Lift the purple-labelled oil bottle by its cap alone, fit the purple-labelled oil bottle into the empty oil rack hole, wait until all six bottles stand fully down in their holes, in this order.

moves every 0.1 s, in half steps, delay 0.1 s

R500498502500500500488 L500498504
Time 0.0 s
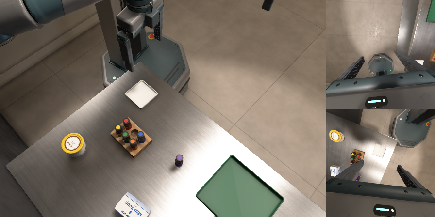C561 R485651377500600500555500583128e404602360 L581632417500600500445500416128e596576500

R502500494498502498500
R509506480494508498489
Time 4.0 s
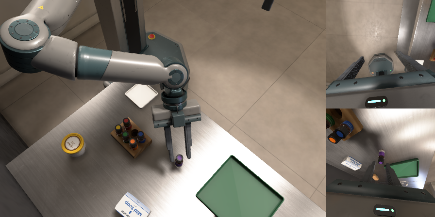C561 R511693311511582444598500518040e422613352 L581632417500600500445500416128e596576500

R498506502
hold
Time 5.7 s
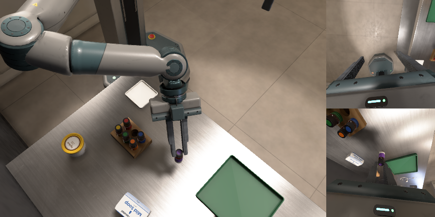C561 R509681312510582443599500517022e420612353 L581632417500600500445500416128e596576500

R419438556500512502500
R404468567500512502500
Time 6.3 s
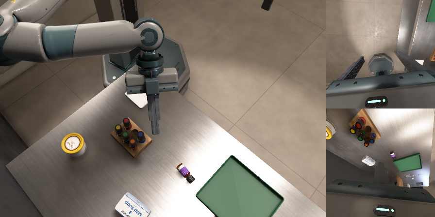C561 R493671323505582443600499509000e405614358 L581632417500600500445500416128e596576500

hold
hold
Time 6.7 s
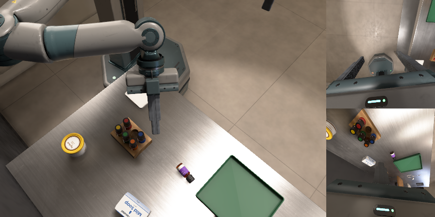C561 R493671323505582443600500508000e405614358 L581632417500600500445500416128e596576500

R509504490502526494500
R511508487502538492500
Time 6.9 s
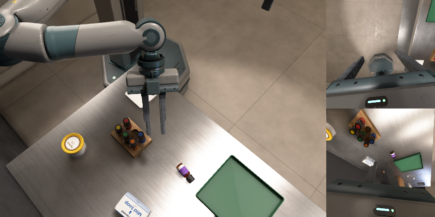C561 R494671323504582443600499505034e406614358 L581632417500600500445500416128e596576500

R515510485505544490500
R515510485503546490500
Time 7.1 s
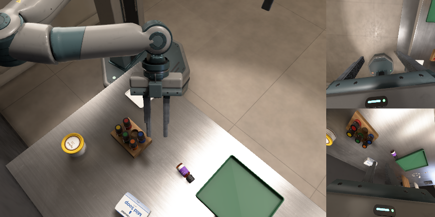C561 R495673321498583444599496490034e412612355 L581632417500600500445500416128e596576500

R513510483505546490500
R515510485503546490500
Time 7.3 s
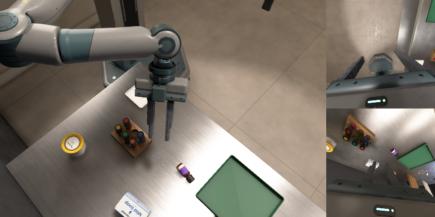C561 R496673319494583445598494479034e414611355 L581632417500600500445500416128e596576500

R515512485505546490500
R515512485503546490500
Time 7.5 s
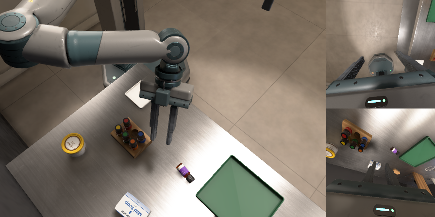C561 R497675318489584447594491466034e419610353 L581632417500600500445500416128e596576500

R515512485503546490500e555486489
R515510485503546490500e553484491
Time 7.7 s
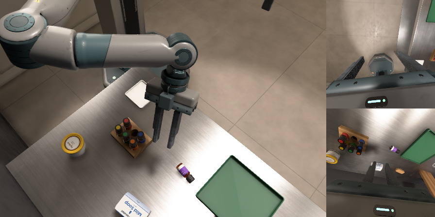C561 R498676316484585450588489454034e424609352 L581632417500600500445500416128e596576500

R515510485503546488500
R517510485505546488500
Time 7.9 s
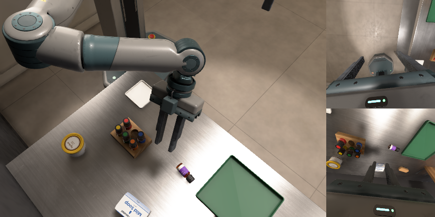C561 R500677314479586454578487439034e430607351 L581632417500600500445500416128e596576500

R517512487505546490500
R517512487505546490500
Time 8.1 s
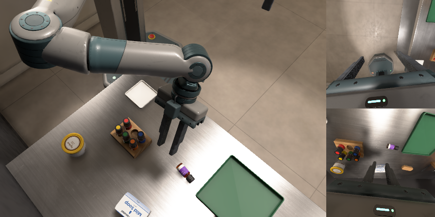C561 R501678313477588458571486431034e432607351 L581632417500600500445500416128e596576500

R517512487503546490500
R517510487503546490500
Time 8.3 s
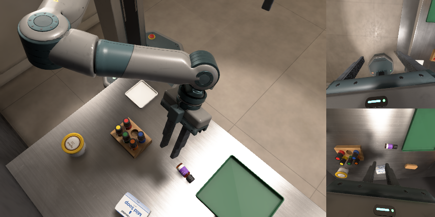C561 R503680312473589463561485422034e436607350 L581632417500600500445500416128e596576500

R517510487503546490500
R517510487503546490500
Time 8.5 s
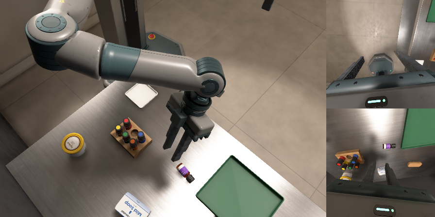C561 R504681311471590467549484414034e440607350 L581632417500600500445500416128e596576500

R519512487503546490500
R519512487503544488500
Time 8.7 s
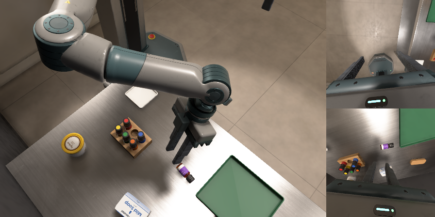C561 R506682309469591474533484407034e446608349 L581632417500600500445500416128e596576500

R519512487503544488500
R519512487503546488500
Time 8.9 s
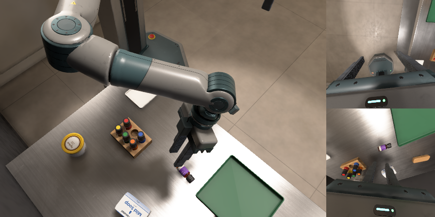C561 R507683308469592477523484404034e447608349 L581632417500600500445500416128e596576500

R519512487503546490500
R519514487505546490500
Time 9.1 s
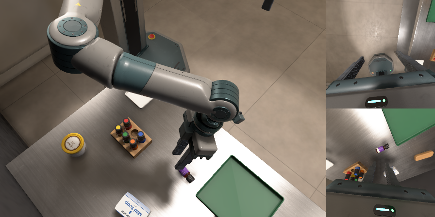C561 R509685306469594484505485401034e452609349 L581632417500600500445500416128e596576500

R519514489503546490500
R519516489503546490500e544510502
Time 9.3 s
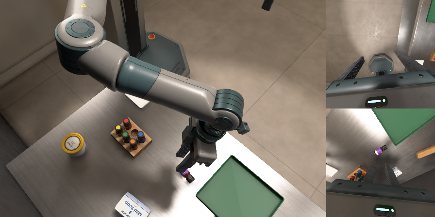C561 R511686305469595488495486401034e454610349 L581632417500600500445500416128e596576500

R519516491503546490500
R519518489503546488500
